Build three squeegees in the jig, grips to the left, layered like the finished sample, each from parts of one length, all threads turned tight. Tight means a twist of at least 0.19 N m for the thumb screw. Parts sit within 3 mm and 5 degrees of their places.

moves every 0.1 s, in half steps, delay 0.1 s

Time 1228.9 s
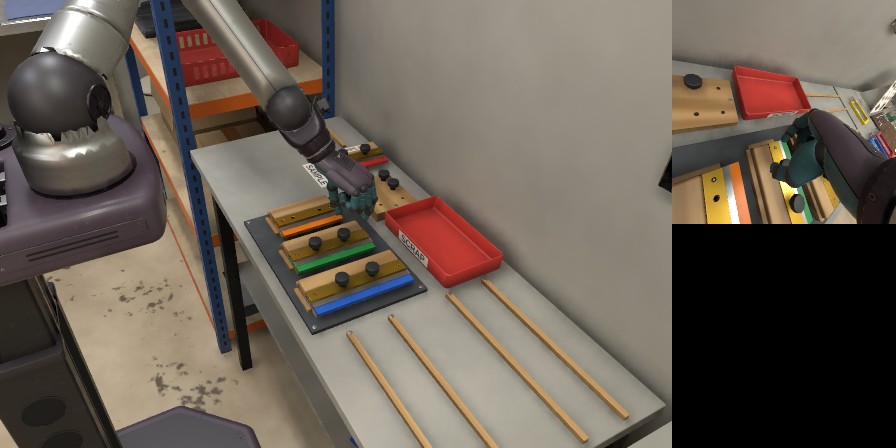C538 R509654464500600500596500472023t515521624i515573625m507544574r490540566l479539559e430534488

R540498569502458499500e512518504
R540498569502458499500e517518504
R540498569502458499500e519518504
R540498569500458500500e525520503
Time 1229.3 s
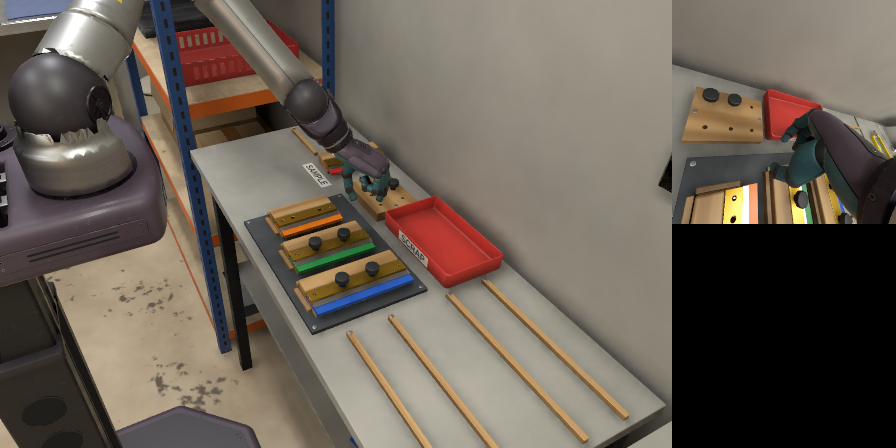C538 R517654477500600500600500497023t515521624i515573625m507544574r490540566l479539559e432536488

R540498569500458500500e527518501
R541498571502458499500e532518498
R540498569502458499500e536518496
R539504568502460499500e538524497
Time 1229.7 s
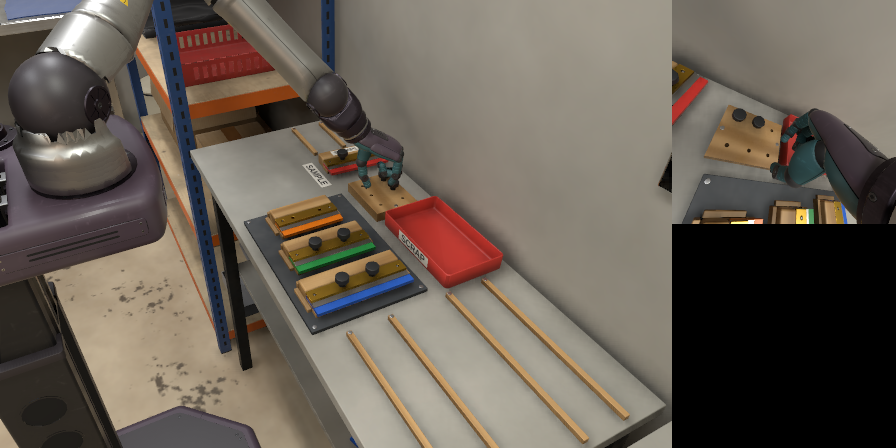C538 R524654489500600500597500523023t515521624i515573625m507544574r490540566l479539559e437539488

R538512561500466500500e539530498
R529524548502478499500e533536503
R517530530502488499500e520536506
R508524512e510526505
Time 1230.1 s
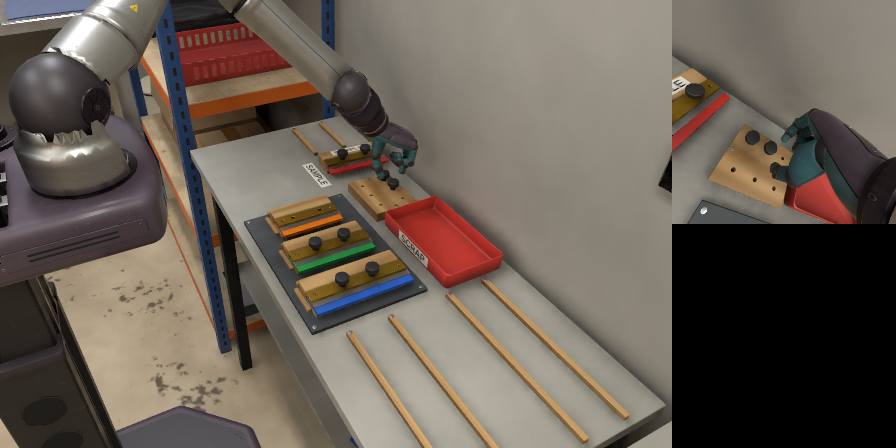C538 R531656501500600500590500543023t515521624i515573625m507544574r490540566l479539559e444543487

Re505516504
hold
R499498498
hold
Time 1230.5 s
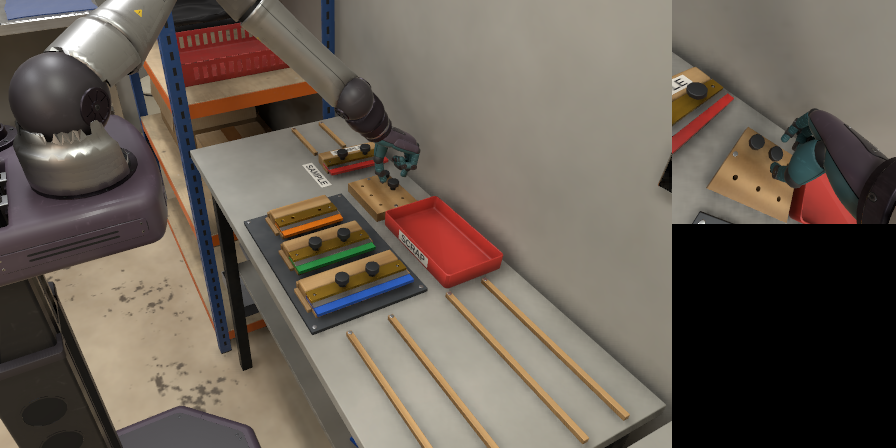C538 R532659503500600500589500545023t515521624i515573625m507544574r490540566l479539559e445546488

hold
hold
R501506497
R502512496
R502518496
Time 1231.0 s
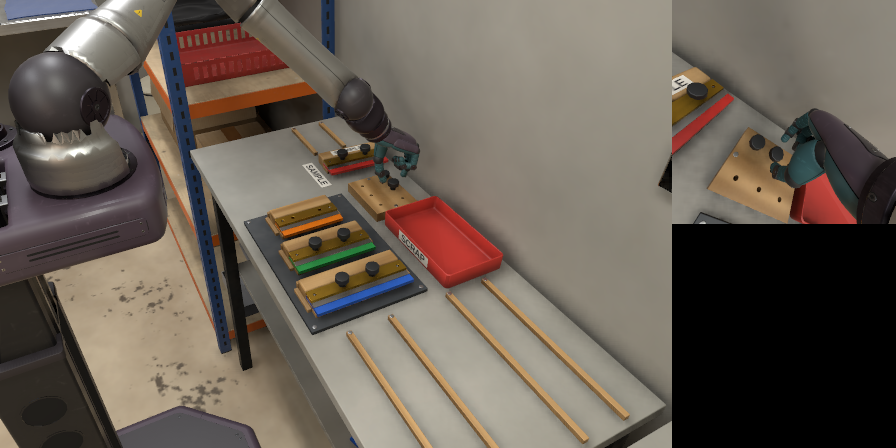C538 R532660503500600500589500545023t515521624i515573625m507544574r490540566l479539559e445547488

R502518496t500504500i500495500
R501512497
R498508497
Rt500503501i500495500
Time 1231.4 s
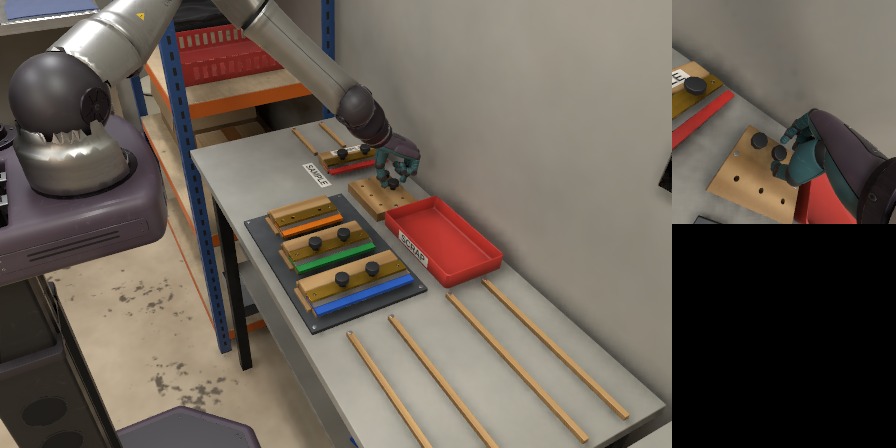C538 R533663503500600500589500545017t515524624i515569625m507544574r490540566l479539559e446550489

Ri500495500
Rt500503500i500495500
Rt500505500i500495500
Rt500502500i500499500
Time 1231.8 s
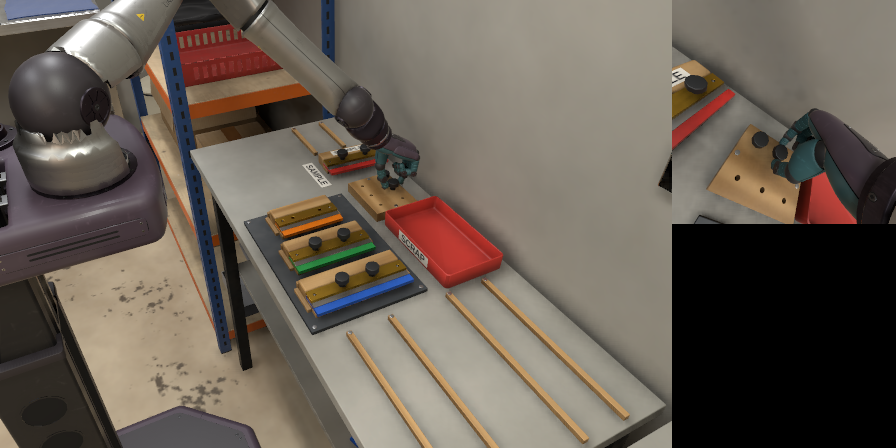C538 R533663503500600500589500545013t515526625i515564626m507544574r490540566l479539559e445551489

Rt500506499i500495499m500500499r500501499
Rt501510497i502491497m500500497r500500497l500500498
Rt501512496i502488496l501500497
Rt501511497m500500497r500500497
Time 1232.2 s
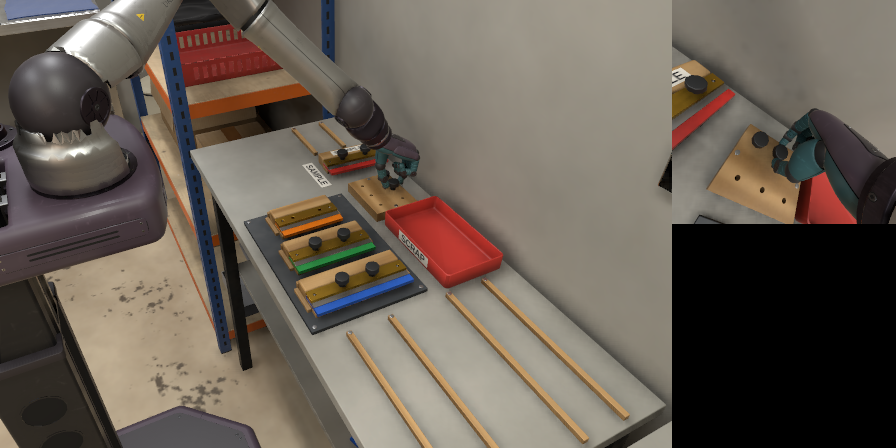C538 R533663503500600500589500545011t515528624i516563626m507544572r490540564l479539558e445551489

R501494497t501512497i502488496m500500497r500500497l501501497
R501478497t501513497m500500497r500500497
R497456495i501488497m500500497r500500497l500500498
R480438487m500500497r500500497l500500498
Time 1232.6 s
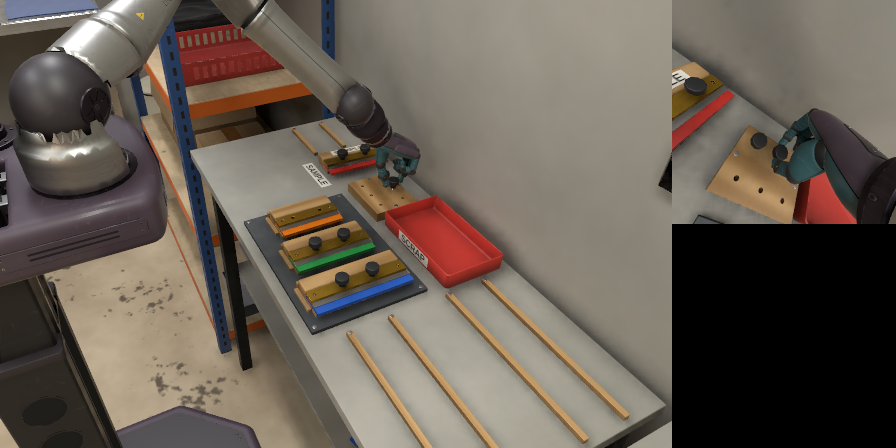C538 R533661503500600500589500545011t515527624i516563625m507544569r490540561l479540555e445550489

R458430475
R428448459t501512497m500500497r500501498l500501498
R407472446
R395492437m500500497l500501498
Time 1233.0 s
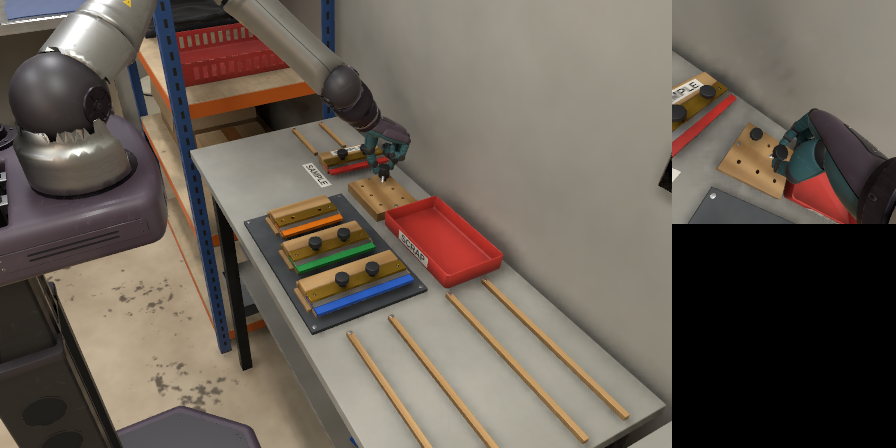C538 R524651498501600500589499545011t515528624i515563626m507544565r490540558l479540553e439539488

R392498437m500501498r500501499
R391500435
R391500435
R392500437r499501499l500501500
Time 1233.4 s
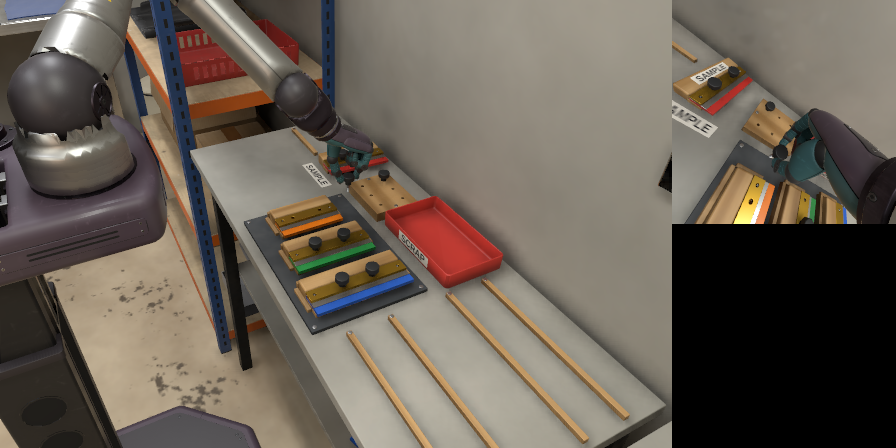C538 R505651487501600500589499545011t515528624i515563626m507545563r490541557l478541551e422539491

R395500437
R404500443e427504498
R415502450e437504495
R436508460e453512497
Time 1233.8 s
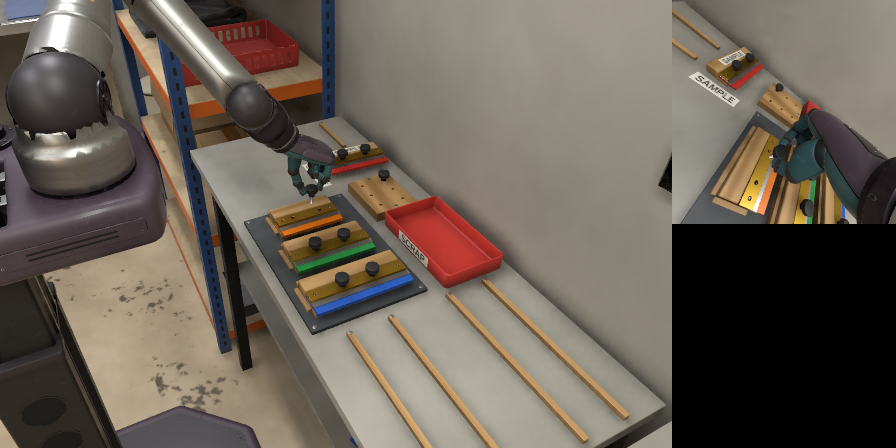C538 R487651477501600500589499545011t515528624i515563626m507545563r490542556l478542551e406542492

R454514470e465522501
R475512483e482518502
Re491508501
hold
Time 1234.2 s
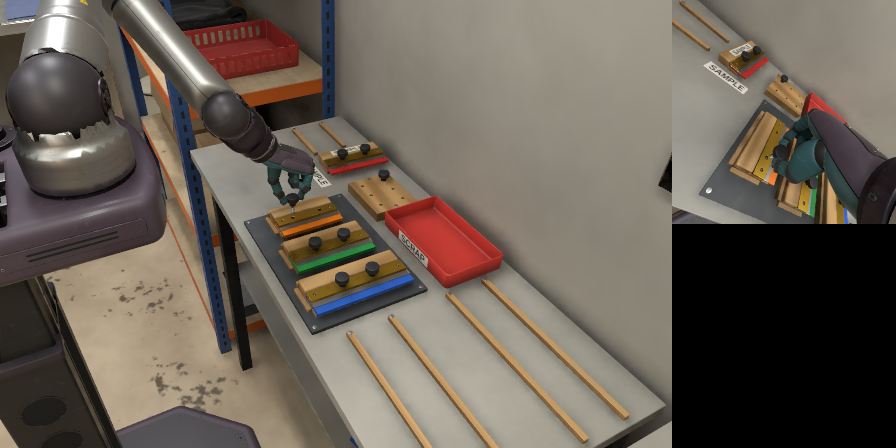C538 R479653473501600500589499545011t515528624i515563626m507545563r490542556l478542551e399544492

R498500497
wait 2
R502504499
R502510499
R502514499
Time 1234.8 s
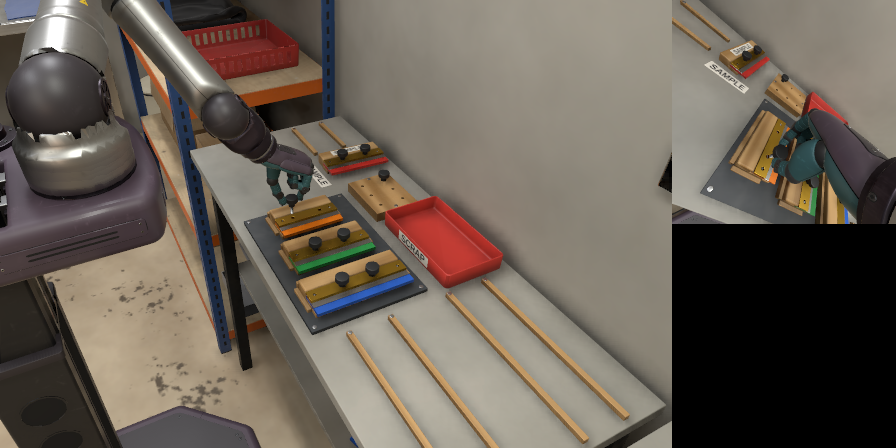C538 R479653473500600500589500545011t515528624i515563626m507545563r490542556l478542551e399545493

R502514499
R501510497
R501510497
R501510497
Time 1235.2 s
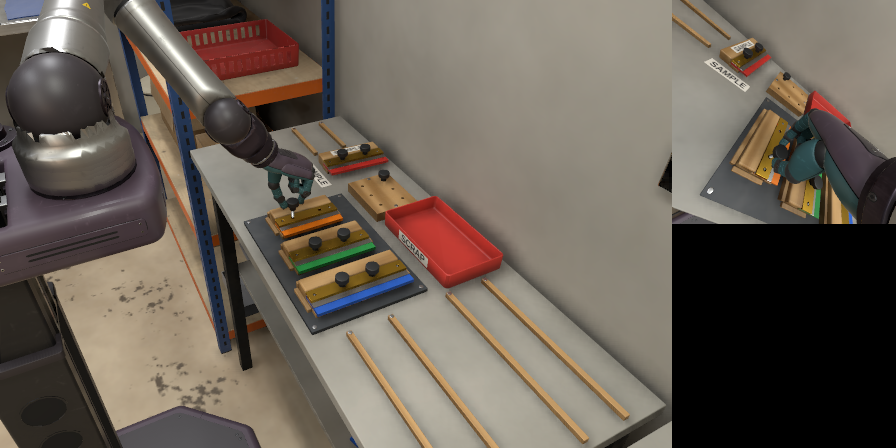C538 R479655473500600500589500545011t515528624i515563626m507545563r490542556l478542551e399548494

R501514497
R499514498
R499514498
R499510498
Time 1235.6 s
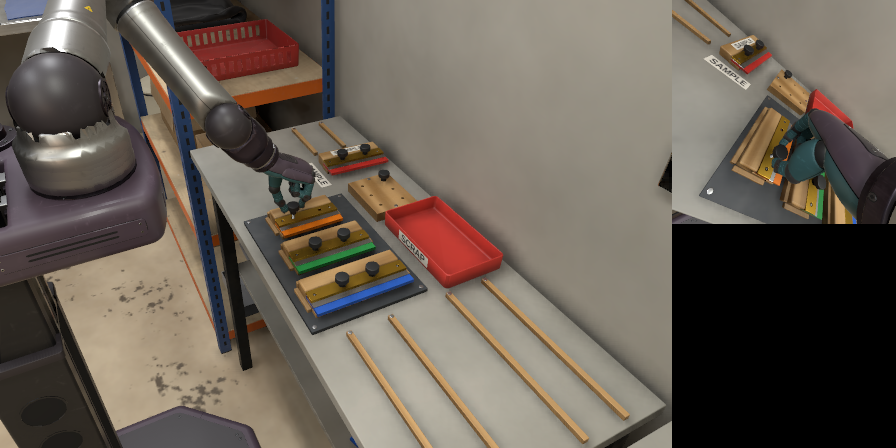C538 R479658473500600500589500545011t515528624i515563626m507545563r490542556l478542551e399551494

R499508498
hold
hold
hold
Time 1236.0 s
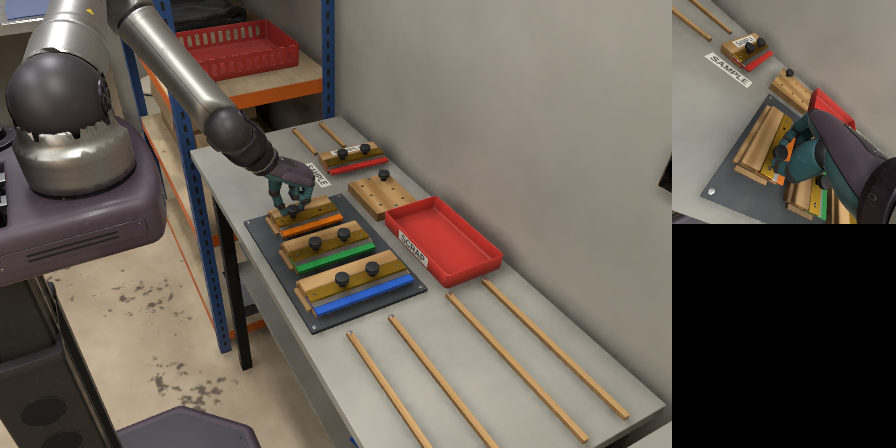C538 R479660473500600500589500545011t515527624i515562626m507545563r490542556l478542551e399553495

Rt500506498i501494498m500500501r500500501l500500501
Rt500496500i500504500m500500502r500499502
Rt498496500i501505500m500500503r500499503l500499502
Rt493497500i506503500m500500503l501499502
Rt487502500i512498500r500500502l501499502
Rt485506500i514494500m500500502r500500502
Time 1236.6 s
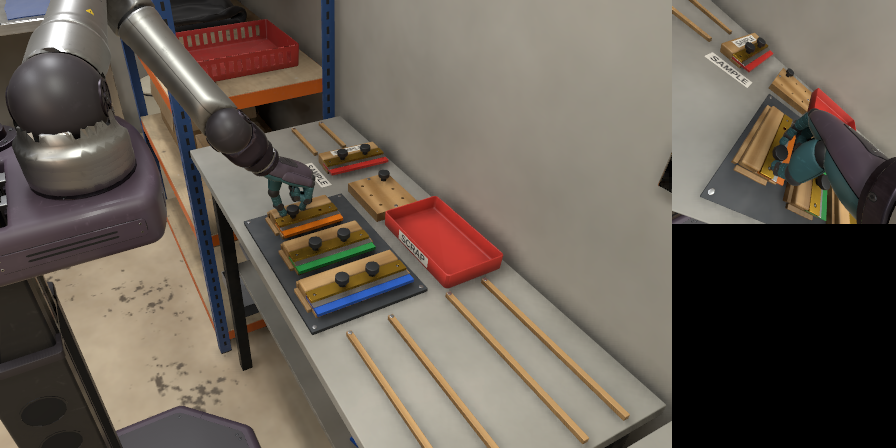C538 R479660473500600500589500545017t513524624i517566626m507545566r490541559l478541553e399553495

Rt490508500i510493500l500500501
Rt499510500i502491499m500500502l500500501
Rt507512499i495488497r500500501
Rt510513499i493487497
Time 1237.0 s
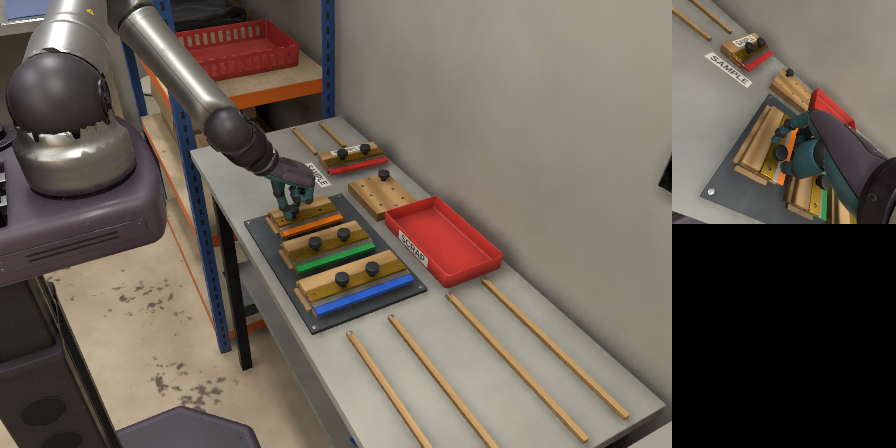C538 R479660473500600500589500545006t499531624i531559626m507545568r490541561l478541554e399553495

Rt511508499i494491497l501500501
Rt511507499i495492497r500500501
Rt512508498i495492496m500500501
Rt512508498i494492496
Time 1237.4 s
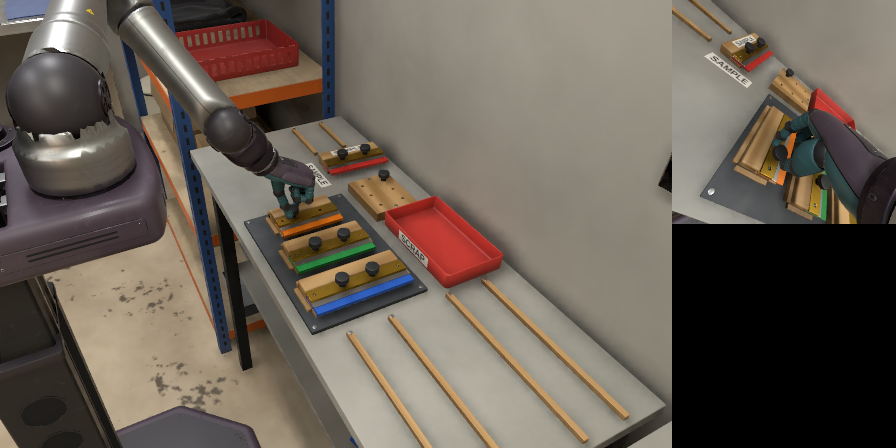C538 R479660473500600500589500545004t502532625i527557626m507545569r490541562l479541555e399553495

Rt512509498i493492496
Rt512510497i493491496
Rt512512497i495490496
Rt510513496i496489496
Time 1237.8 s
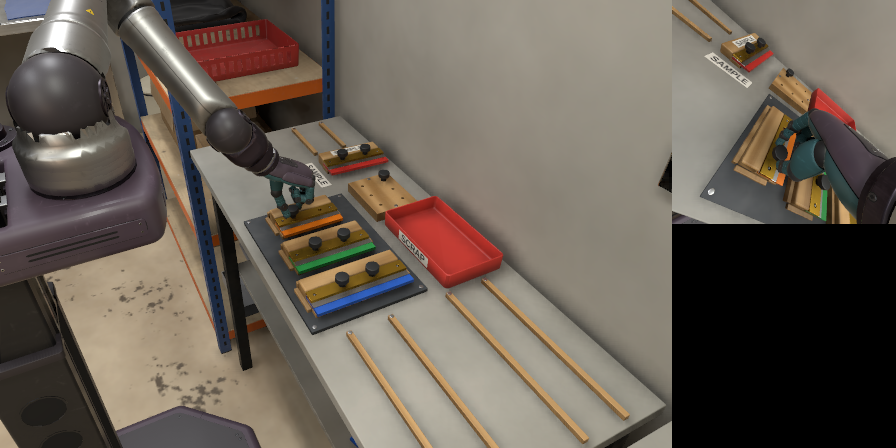C538 R479660473500600500589500545010t508528625i521561626m507545570r490541562l479541556e399553495

Rt509514496
Rt503500499i497502500
Rt501497499i499505500
Rt499496500i500505500
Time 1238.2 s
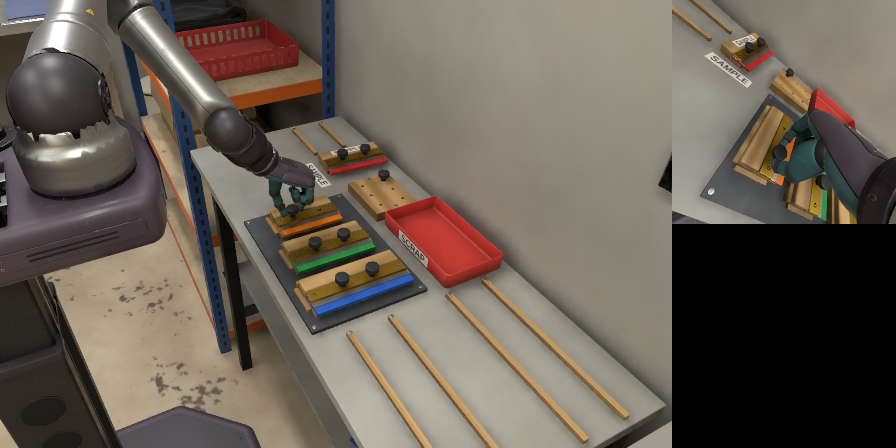C538 R479660473500600500589500545012t515526625i515562626m507545570r490541562l479541556e399553495

Rt496498500i505503500
Rt490501500i510499500
Rt486506500i514495500
Rt487508500i512493500
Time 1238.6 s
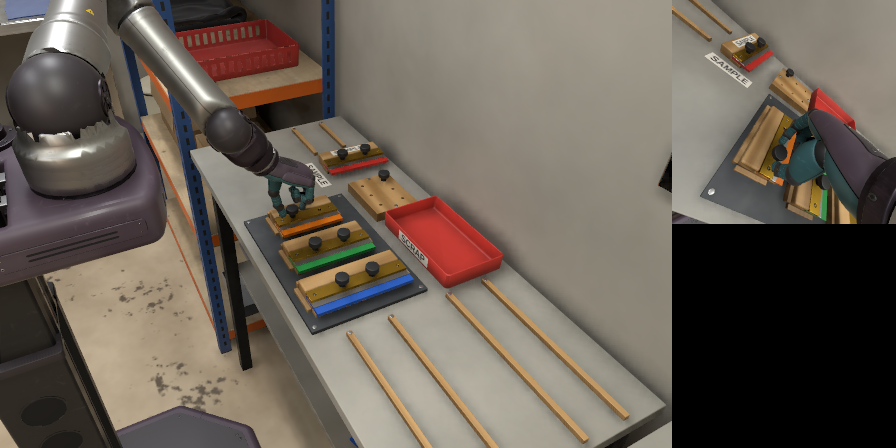C538 R479660473500600500589500545017t511523624i520566626m507545570r490541562l479541556e399553495

Rt494509500i505492500
Rt503511499i497490498
Rt510512499i493487497
Rt512508500i494490497
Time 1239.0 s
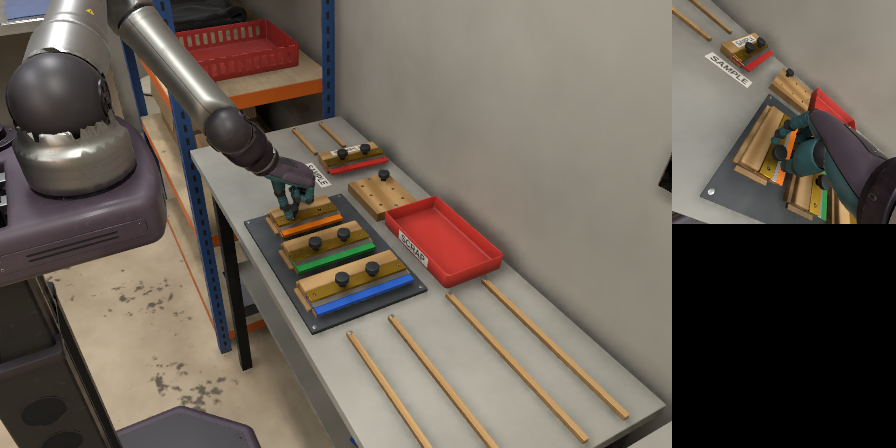C538 R479660473500600500589500545003t500533624i530557626m507545570r490541562l479541556e399553495

Ri495491497
Rt511507499i494492496
Rt511508498
Rt512508498i494491496
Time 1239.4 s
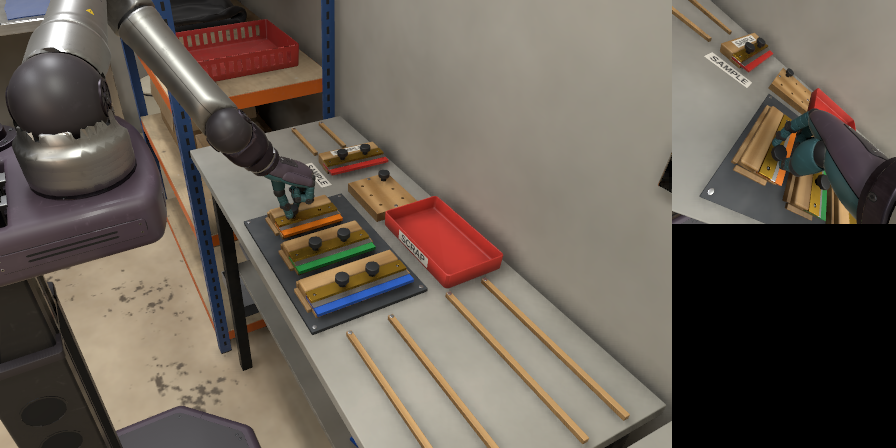C538 R479660473500600500589500545004t503532625i527557626m507545570r490541562l479541556e399553495

Rt512509497i494491496
Rt513510497i494490496
Ri495489496
Rt510513496i496489496
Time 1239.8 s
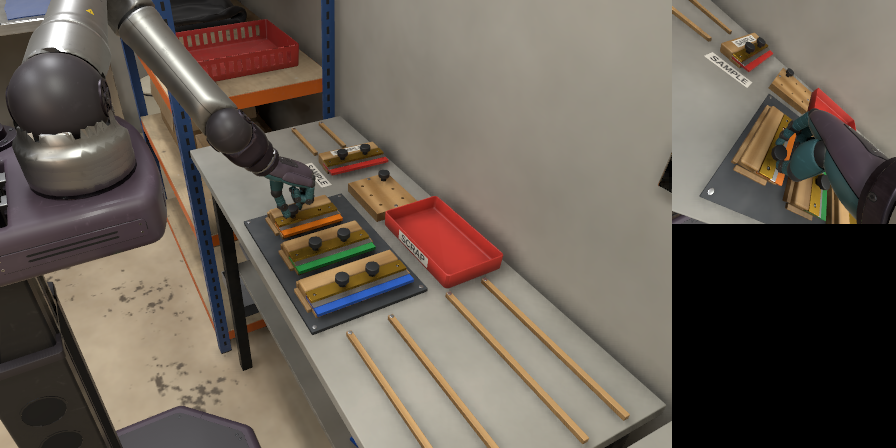C538 R479660473500600500589500545010t508528625i521561626m507545570r490541562l479541556e399553495

R499500498t505500500i496501500
Rt503498500i498504500
Rt502496500i500505500
Rt499497500i502504500
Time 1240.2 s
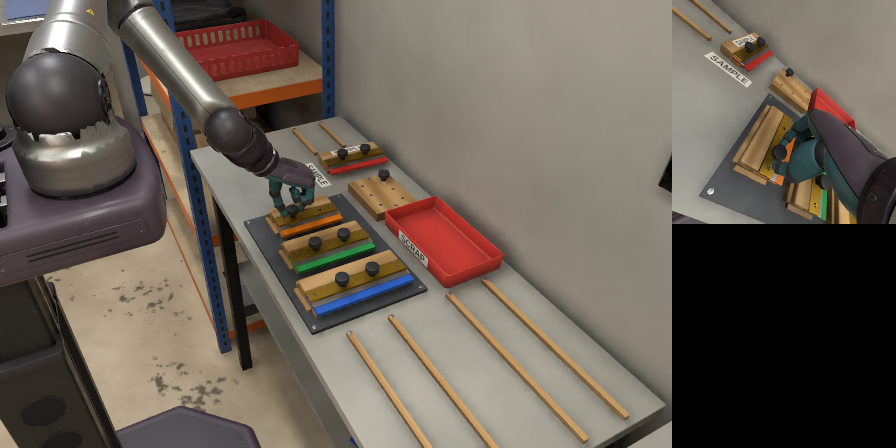C538 R479660473500600500589500545013t513526625i515563626m507545570r490541562l479541556e399553495

Rt493500500i508501500
Rt487504500i513497500
Rt486507500i514493500
Rt491508499i508492499
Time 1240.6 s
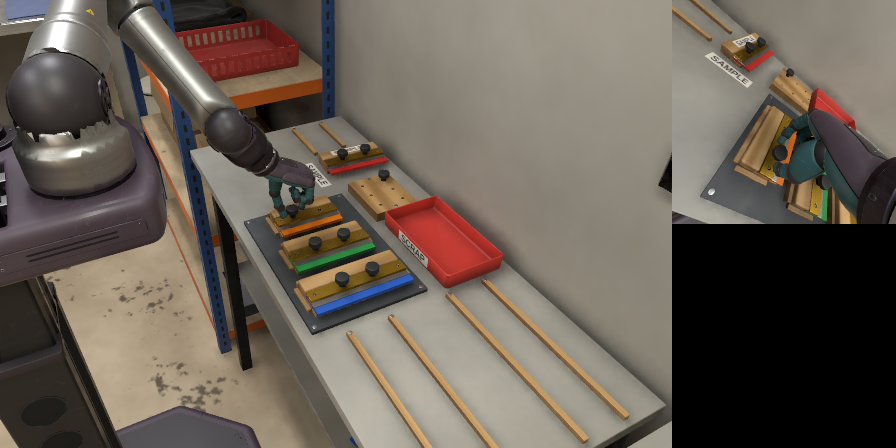C538 R479660473500600500589500545016t508524625i523566626m507545570r490541562l479541556e399553495

Rt500510499i500491498
Rt508512499i494488497
Rt511512499i493488497
Rt511507500i494491498
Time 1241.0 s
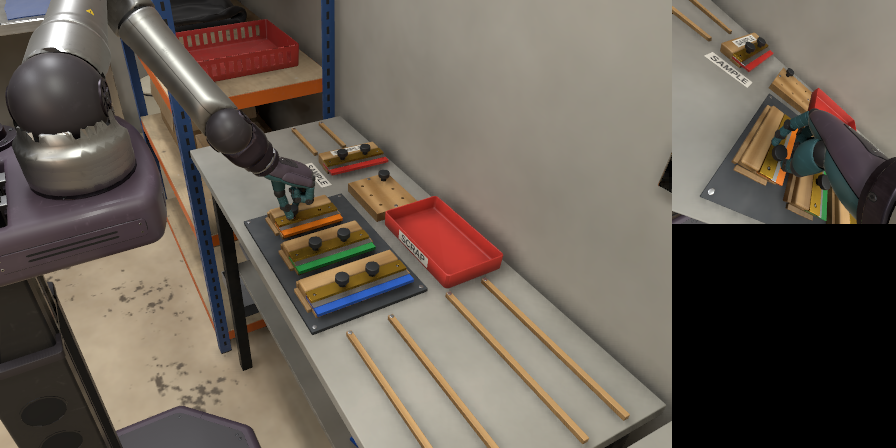C538 R479660473500600500589500545002t501533624i529556625m507545570r490541562l479541556e399553495

Rt511507499
Rt511507498i494492496
Rt512508498i494491496
Rt512509497i494491495
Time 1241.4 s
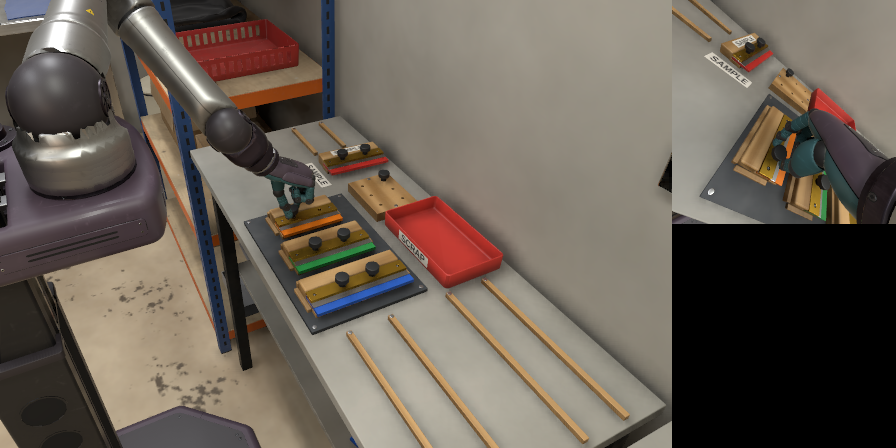C538 R479660473500600500589499545005t504531625i526558626m507545570r490541562l479541556e399553495

Rt512511497i494491496
Rt512512497i495490496
Rt511513496i496489496
hold
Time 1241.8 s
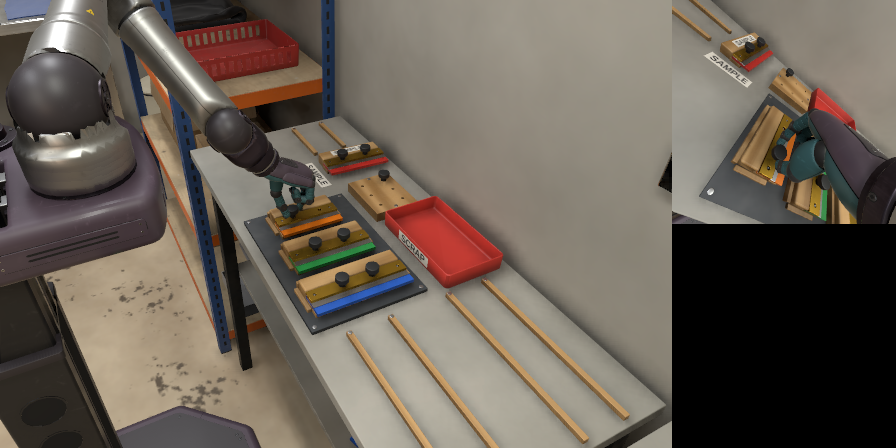C538 R479660473500600500589500545010t510528625i519561626m507545570r490541562l479541556e399553495

Rt504499500i498502500
Rt502496500i499505500
Rt500496500i500505500
Rt496498500i505503500
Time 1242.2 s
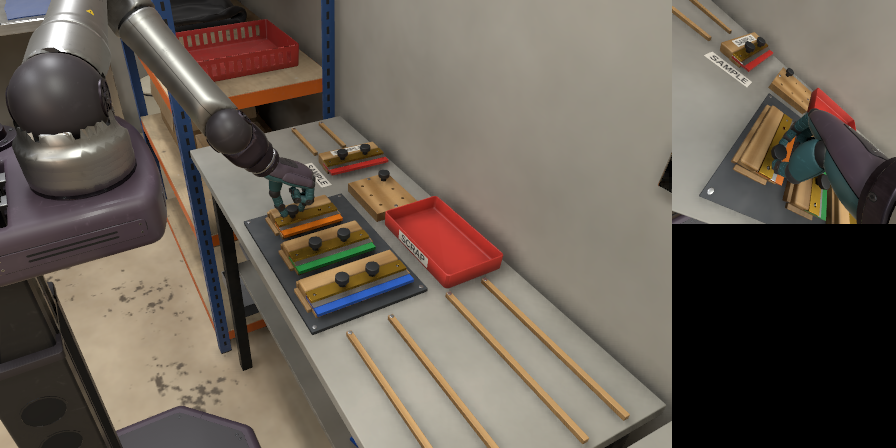C538 R479660473500600500589500545014t514525625i516564626m507545570r490541562l479541556e399553495

Rt489502500i511499500
Rt486506500i514494500
Rt489508500i511492500
Rt496509499i503491499
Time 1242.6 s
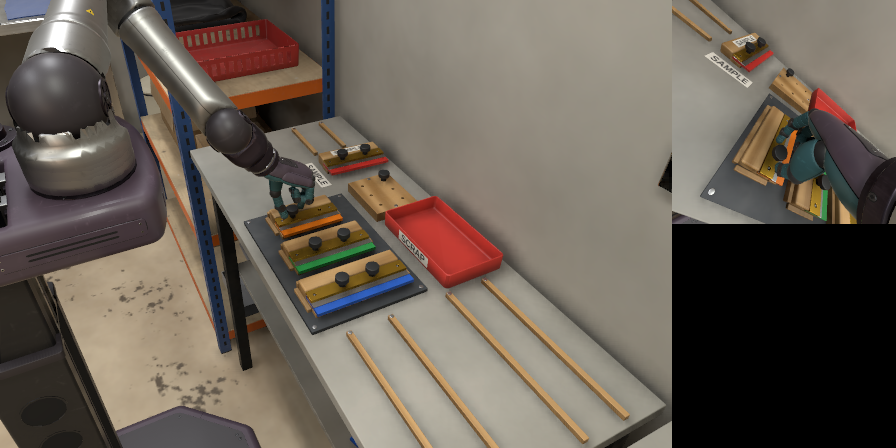C538 R479660473500600500589500545015t505525625i526565626m507545570r490541562l479541556e399553495

Rt505511499i496489498
Rt510513498i493487496
Rt511508500i494491497
hold
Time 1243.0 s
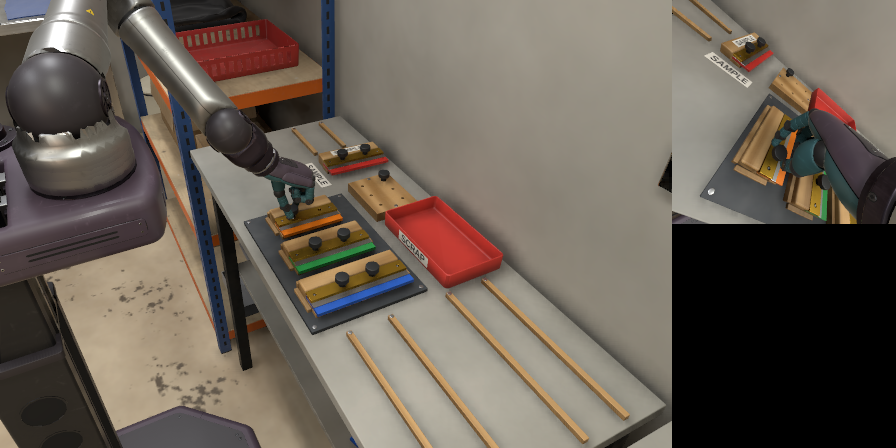C538 R479660473500600500589500545002t502533624i529556625m507545570r490541562l479541556e399553495

Rt511507499i494492497
Rt512508498i494492496
Rt512509497i493491496
Rt513510497i494491496
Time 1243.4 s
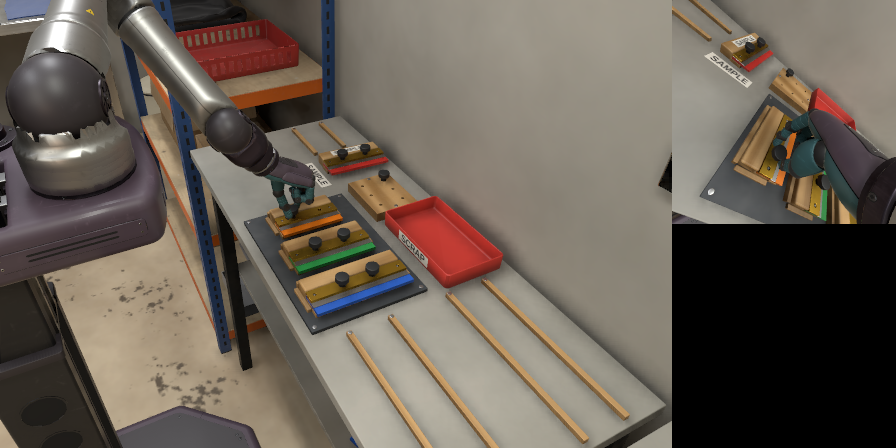C538 R479660473500600500589500545006t504531625i526558626m507545570r490541562l479541556e399553495

Rt512511497i494490496
Rt511512497i496489496
Rt510513496
Rt504500500i498501500
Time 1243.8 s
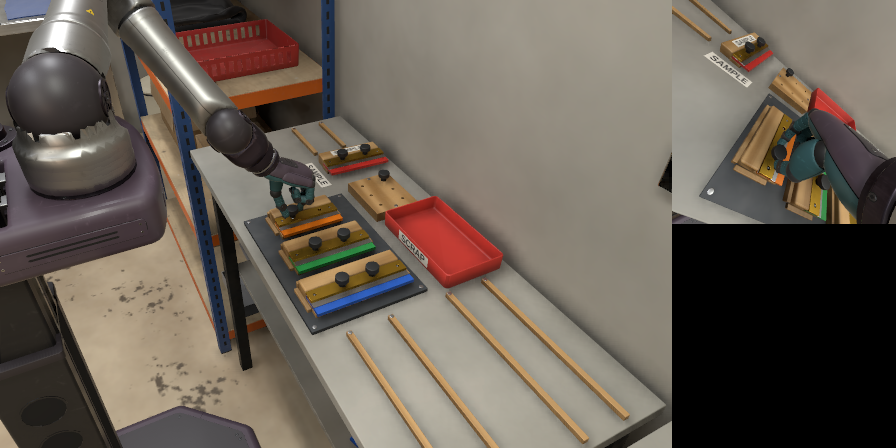C538 R479660473500600500589500545011t511527625i518561626m507545570r490541562l479541556e399553495

Rt502497500i498504500
Rt501496500i499505500
Rt498497499i503504499
Rt492500500i509501500
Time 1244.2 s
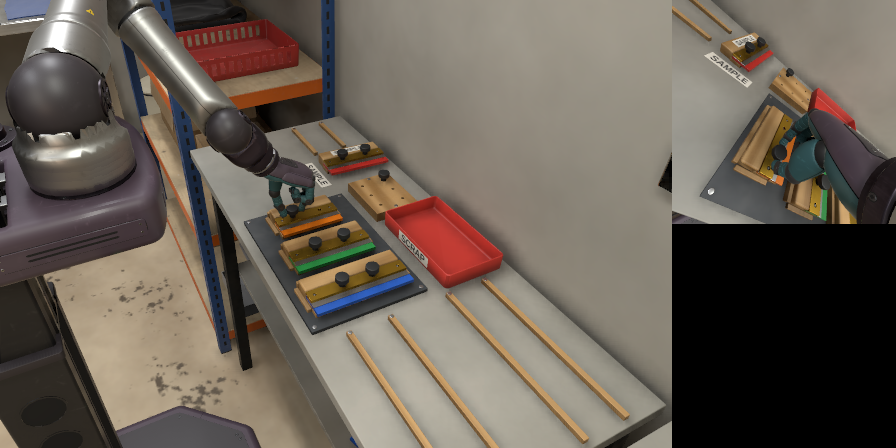C538 R479660473500600500589500545016t514524625i515565626m507545570r490541562l479541556e399553495

Rt486505500i513496500
Rt486508500i513493500
Rt493509499i507492499
Rt502510499i499490498
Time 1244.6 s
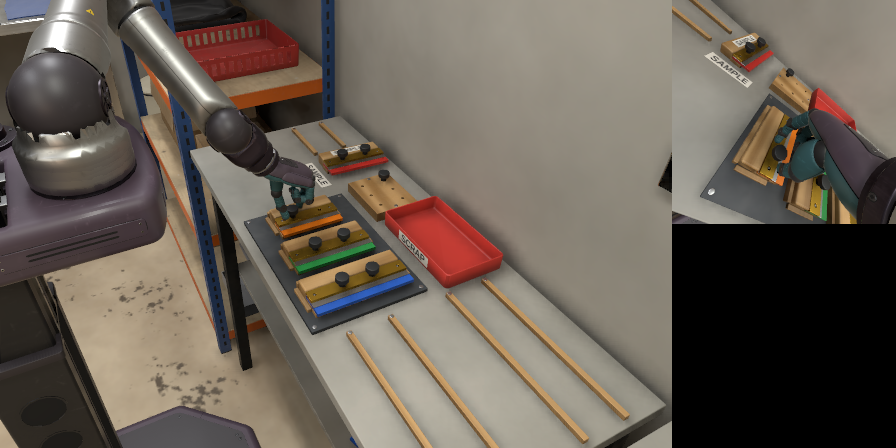C538 R479660473500600500589500545012t502527625i528563626m507545570r490541562l479541556e399553495

Rt509512499i493488497
Rt510512499i493488497
Rt511507500i495491498
Rt511507499i495492497
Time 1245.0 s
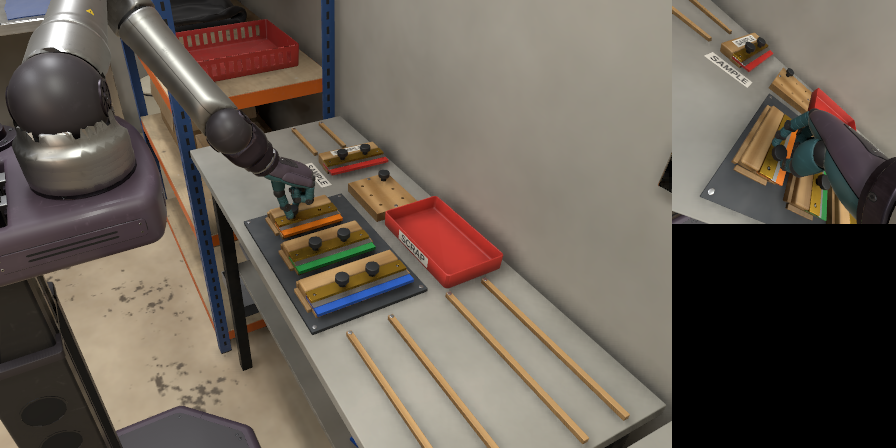C538 R479660473500600500589500545002t501533624i528556625m507545570r490541562l479541556e399553495

Rt512507498i494492496
Rt512508498i493492496
Rt512509497
Rt512511497i494490496
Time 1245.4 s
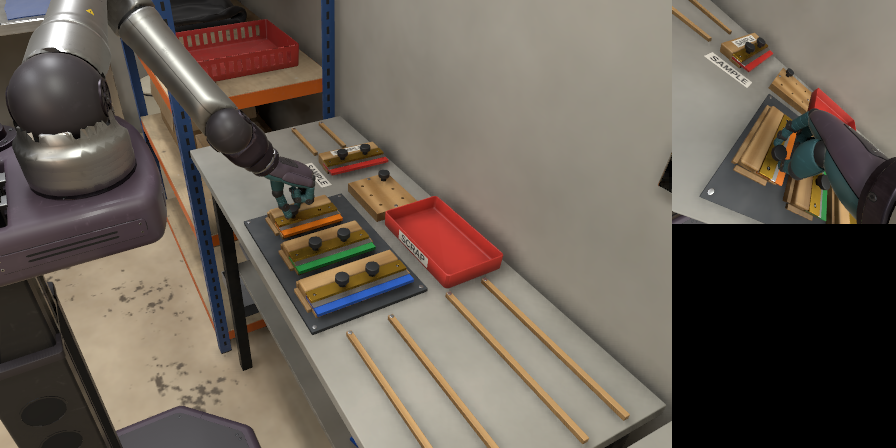C538 R479660473500600500589500545007t505530624i525559626m507545570r490541562l479541556e399553495

Rt512512497i495490496
Ri496489496
Rt509514496
Rt503498500i498503500
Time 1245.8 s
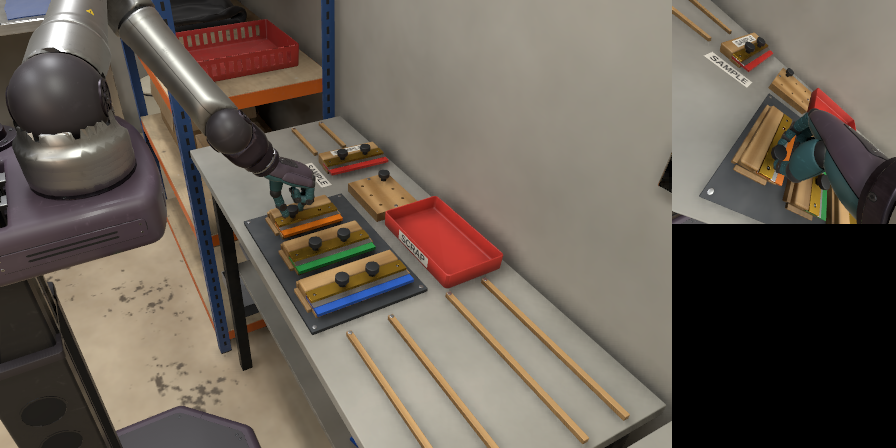C538 R479660473500600500589500545011t512527625i517562626m507545570r490541562l479541556e399553495

Rt502496499i499506500
Rt500496500i501505500
Rt494499500i506502500
Rt488503500i512497500
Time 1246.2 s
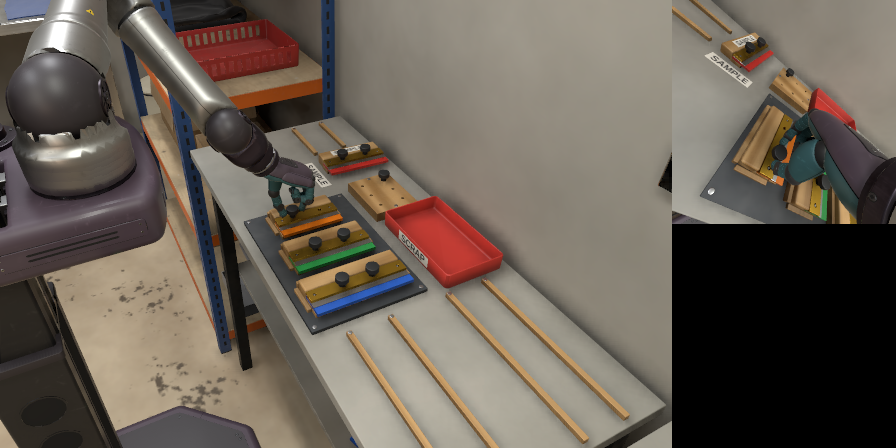C538 R479660473500600500589500545017t515524624i516566626m507545570r490541562l479541556e399553495

Rt485507500i514494500
Rt490508500i510493500
Rt498509500i502491499
Rt507512499i495488497
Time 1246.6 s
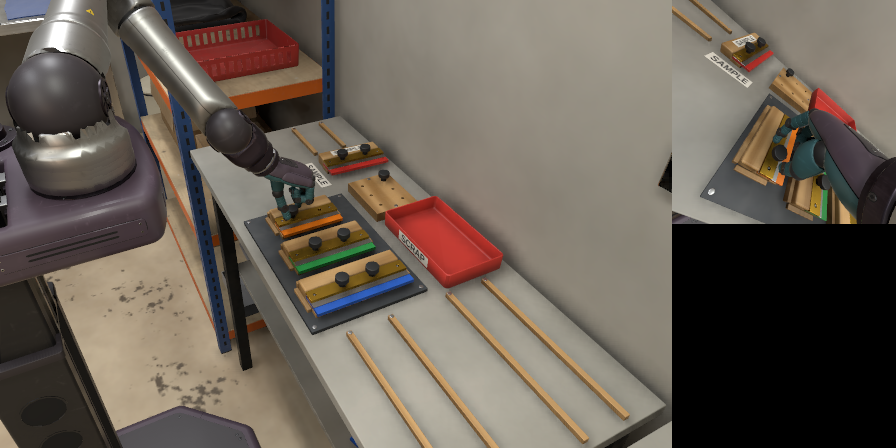C538 R479660473500600500589500545010t500528625i530562626m507545570r490541562l479541556e399553495

Rt510513498i492487496
Rt511508499i494491497
Rt511507499
Rt512507499i495492497
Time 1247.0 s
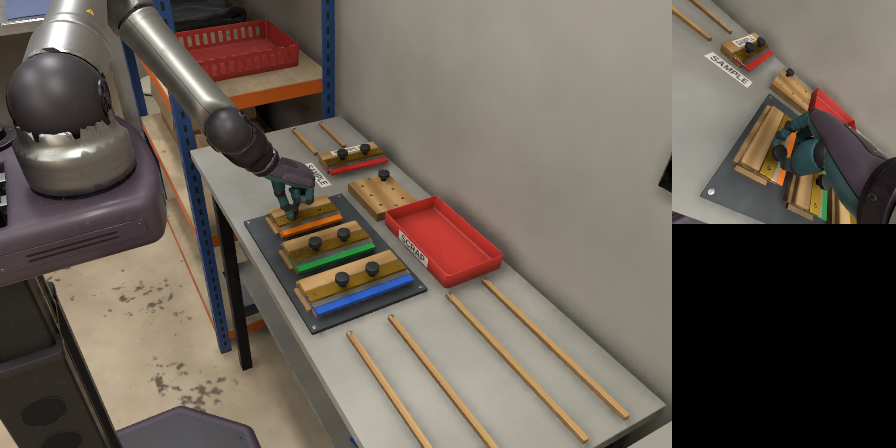C538 R479660473500600500589500545002t501534624i528557626m507545570r490541562l479541556e399553495

Rt512508498i494491496
Rt512509498i493491496
Rt513510497
Ri495490496
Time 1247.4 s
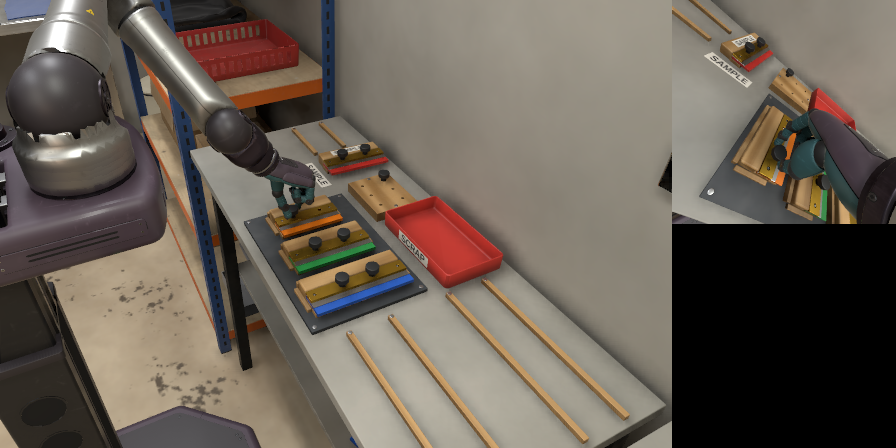C538 R479660473500600500589499545008t506530625i523560626m507545570r490541562l479541556e399553495

Rt511513496i496489496
Rt510513496
Rt504499500i497502500
Rt503497500i499505500
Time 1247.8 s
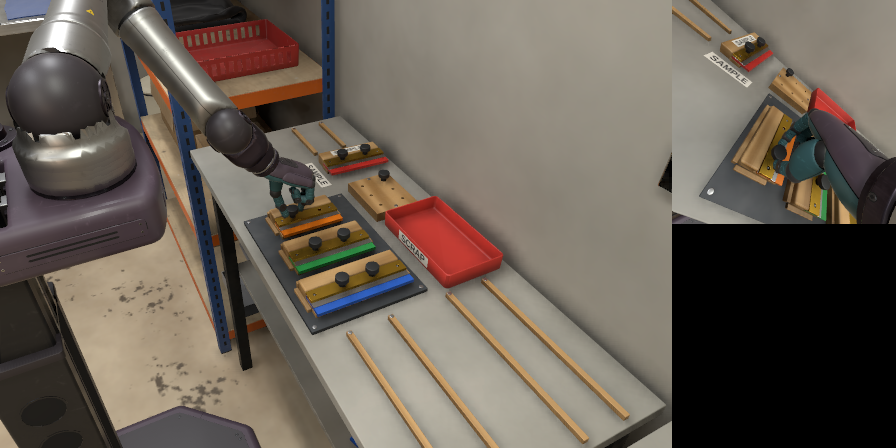C538 R479660473500600500589500545011t513527625i516562626m507545570r490541562l479541556e399553495

Rt501496500i500505500
Rt497498500i504503500
Rt490501500i510500500
Rt486505500i514495500
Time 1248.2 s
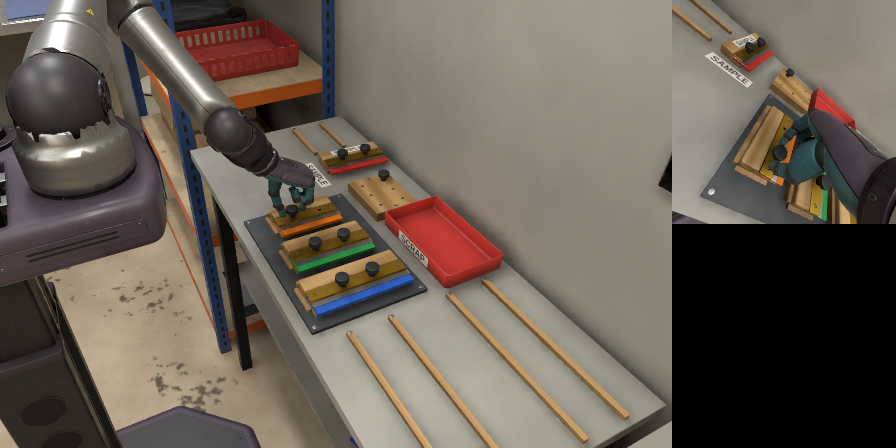C538 R479660473500600500589500545017t514523625i516566626m507545570r490541562l479541556e399553495

Rt487508499i512493499
Rt494509499i505492499
Rt503511499i497490498
Rt509512499i493487497
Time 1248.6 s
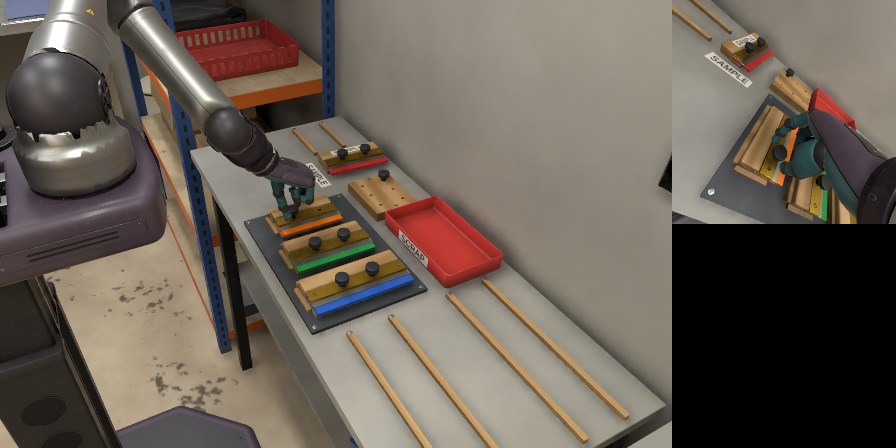C538 R479660473500600500589500545007t499530624i531560625m507545570r490541562l479541556e399553495

Rt512508500
Ri495491497
Rt511507499i494492497
Rt511508498
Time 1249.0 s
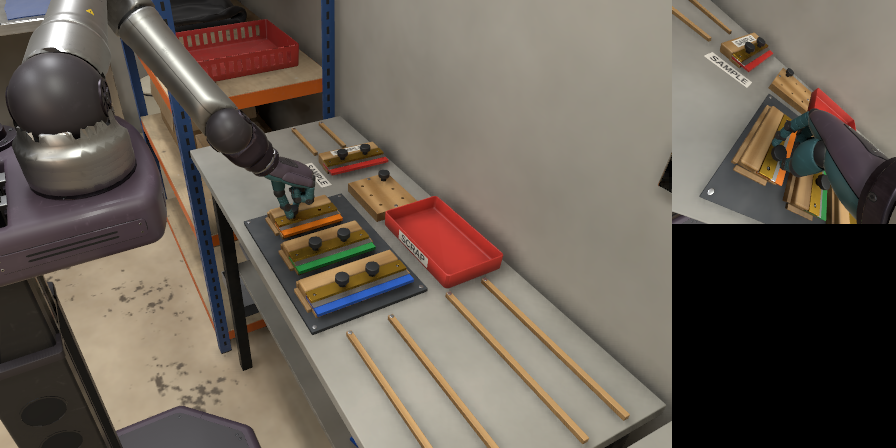C538 R479660473500600500589500545003t502533625i528557626m507545570r490541562l479541556e399553495

Rt512508498i493491496
Rt513509497i494491495
Rt513510497i494490496
Ri496489496
